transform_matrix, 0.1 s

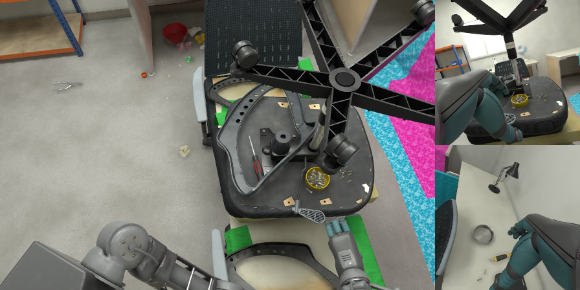R 549 18 1190, 0 0 -100, 100 0 0, 96, tips 15 -12 123, 21 106 124, 4 106 125, -13 107 122. L 527 550 966, -1 56 -83, 69 -60 -41, 74, tips 15 -2 124, 21 -91 125, 4 -91 125, -13 -92 122. Base. Camera 340 200 1890, -25 43 -87, 89 46 -3
right matrix: 0.000 1.000 -0.001 0.549 1.000 0.000 0.000 0.018 0.000 -0.001 -1.000 1.190; gripper: 0.096; thumb: 0.015 -0.012 0.123; index: 0.021 0.106 0.124; middle: 0.004 0.106 0.125; ring: -0.013 0.107 0.122
left matrix: 0.728 0.685 -0.007 0.527 0.569 -0.599 0.563 0.550 0.382 -0.414 -0.826 0.966; gripper: 0.074; thumb: 0.015 -0.002 0.124; index: 0.021 -0.091 0.125; middle: 0.004 -0.091 0.125; ring: -0.013 -0.092 0.122
base: 0.000 0.000 0.000

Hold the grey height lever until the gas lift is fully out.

right matrix: 0.000 1.000 -0.001 0.548 1.000 0.000 0.000 0.018 0.000 -0.001 -1.000 1.190
left matrix: 0.733 0.680 -0.002 0.529 0.563 -0.605 0.563 0.549 0.382 -0.414 -0.826 0.968
